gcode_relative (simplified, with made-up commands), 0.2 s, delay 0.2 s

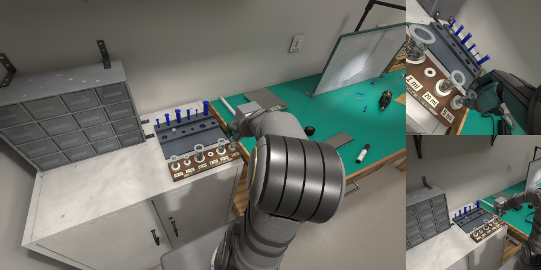R 411 -178 73, 5 -7 -100, 100 -1 5, 9, tips 13 27 105, 20 48 105, 5 49 106. Base. Head -24 46. Camera 13 126 603, 63 -28 -72, -41 -91 0

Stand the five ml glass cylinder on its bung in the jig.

G91 G1 X0.4 Y0.7 Z-1.2 A0.0 B0.0 C0.0 S10.2
M100 (thumb) 0.0 -4.1 1.0
M100 (index) 0.1 2.2 0.1
M100 (middle) 0.0 3.0 1.0
